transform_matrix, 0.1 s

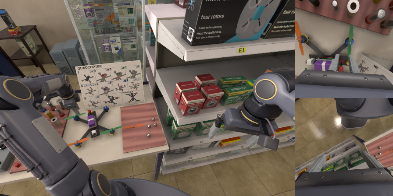R 307 -204 305, 0 0 -100, 0 100 0, 110. L 421 533 106, 0 1 -100, 82 57 0, 28. Base. Camera 51 19 701, 68 16 -72, 23 -97 0
right matrix: -1.000 0.000 -0.002 0.307 0.000 1.000 -0.001 -0.204 0.002 -0.001 -1.000 0.305; gripper: 0.110
left matrix: -0.570 0.822 0.000 0.421 0.822 0.570 0.008 0.533 0.006 0.005 -1.000 0.106; gripper: 0.028
base: 0.000 0.000 0.000

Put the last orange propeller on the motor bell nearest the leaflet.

right matrix: -1.000 0.000 -0.001 0.307 0.000 1.000 0.000 -0.204 0.001 0.000 -1.000 0.305
left matrix: -0.547 0.837 -0.001 0.427 0.837 0.547 0.007 0.476 0.006 0.003 -1.000 0.112
